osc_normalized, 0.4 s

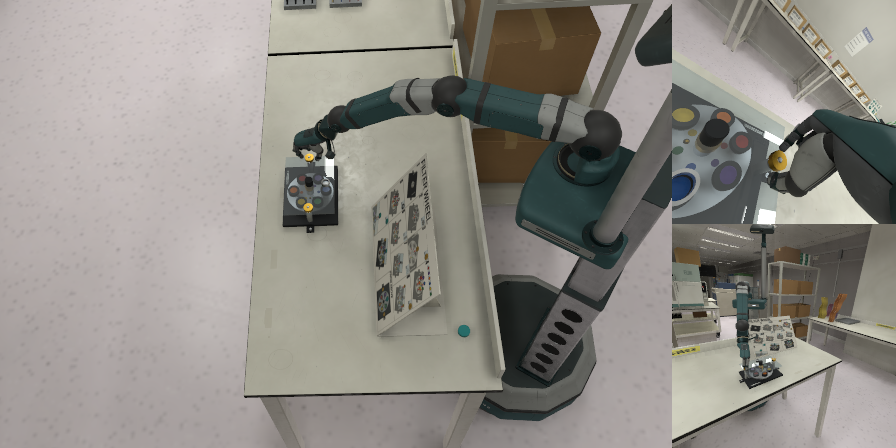R 792 167 984, 1 -5 -100, 96 27 0, 21, tips 12 22 123, 16 72 125, 7 44 66. Base. Camera -24 1074 2565, 33 -40 -85, -83 -56 -6

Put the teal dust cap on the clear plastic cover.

[0.000, -0.004, 0.002, 0.000, 0.000, 0.000, 0.54, -0.003, 0.012, 0.001, 0.001, -0.020, 0.000, -0.001, -0.005, 0.037, 0.000, 0.000, 0.000]
